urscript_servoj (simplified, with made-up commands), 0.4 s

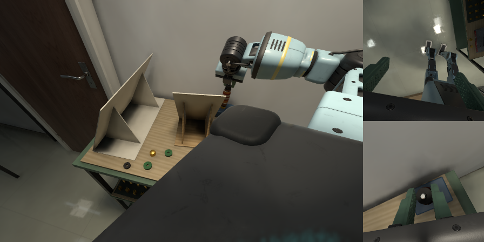R joints 97 94 -83 110 -122 88 90, 374 -638 192, 16 -51 -84, -96 -29 -1, 26. L joints 151 59 -91 131 -47 102 -103, 260 240 388, 0 0 -100, 0 -100 0, 110. Torso joints 482. Base. Head -46 46. Camera 115 -58 556, 49 -50 -71, -72 -70 0
right: servoj([1.6928, 1.6476, -1.4477, 1.9225, -2.1357, 1.5314, 1.5779])
right: rq_move(195)
left: servoj([2.6350, 1.0344, -1.5882, 2.2940, -0.8195, 1.7806, -1.8033])
left: rq_move(0)
set_torso([0.482])
set_base([0.000, 0.000, 0.0000])
set_head([-0.8001, 0.7950])

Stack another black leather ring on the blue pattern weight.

right: servoj([1.6786, 1.6446, -1.4578, 1.9206, -2.1439, 1.5126, 1.5912])
right: rq_move(167)
